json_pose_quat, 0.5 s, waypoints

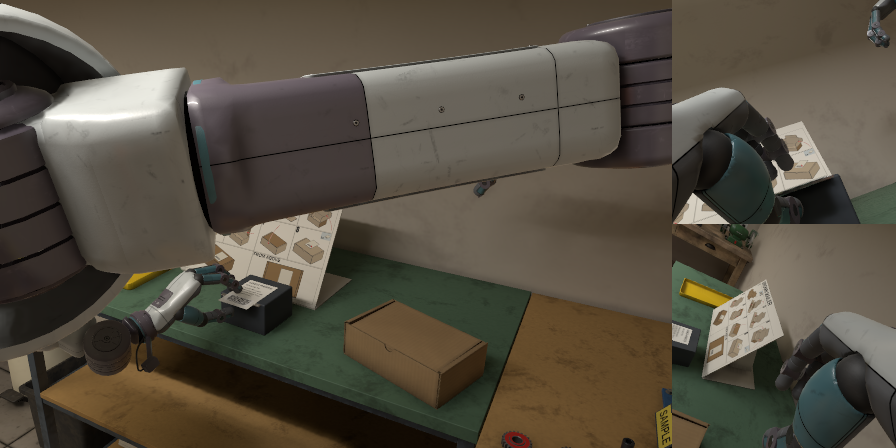R 821 -180 1211, 6 24 -97, 21 95 24, 43, tips 21 26 153, 30 90 155, 6 90 155. L 560 202 923, 90 -19 -38, -40 -7 -91, 30, tips 21 -33 153, 30 -84 155, 6 -84 155. Base. Camera -109 -595 1470, 74 58 -34, 62 -78 3
{"right": {"position": [0.821, -0.180, 1.211], "rotation": [0.015, 0.109, 0.986, 0.122], "gripper": 0.043, "thumb": [0.021, 0.026, 0.153], "index": [0.030, 0.090, 0.155], "middle": [0.006, 0.090, 0.155]}, "left": {"position": [0.560, 0.202, 0.923], "rotation": [0.316, -0.571, 0.604, -0.458], "gripper": 0.030, "thumb": [0.021, -0.033, 0.153], "index": [0.030, -0.084, 0.155], "middle": [0.006, -0.084, 0.155]}, "base": [0.000, 0.000, 0.000]}

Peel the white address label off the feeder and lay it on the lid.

{"right": {"position": [0.820, -0.180, 1.211], "index": [0.031, 0.090, 0.155], "middle": [0.006, 0.089, 0.155]}, "left": {"position": [0.574, 0.205, 0.924], "rotation": [0.316, -0.572, 0.604, -0.457], "gripper": 0.021, "thumb": [0.022, -0.040, 0.152], "index": [0.030, -0.078, 0.154], "middle": [0.006, -0.080, 0.154]}}
